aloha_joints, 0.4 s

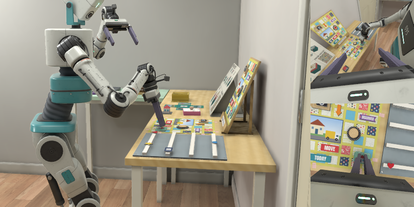R joints 37 31 -47 117 34 -109 71, 453 -181 831, 29 -10 -95, -31 -95 0, 13. L joints 66 65 -12 131 -58 88 2, 316 153 1198, 27 -71 -65, -94 -33 -2, 128. Torso joints 352. Base. Camera 110 -1852 1236, 18 97 -18, 98 -18 0
[1.154, 1.137, -0.208, 2.284, -1.006, 1.535, 0.033, 1.00, 0.642, 0.547, -0.817, 2.042, 0.586, -1.904, 1.238, 0.10, 0.352, 0.000, 0.000, 0.000]

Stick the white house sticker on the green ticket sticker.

[1.157, 1.133, -0.215, 2.280, -1.010, 1.536, 0.033, 1.00, 0.634, 0.568, -0.858, 2.021, 0.580, -1.844, 1.253, 0.10, 0.352, 0.000, 0.000, 0.000]
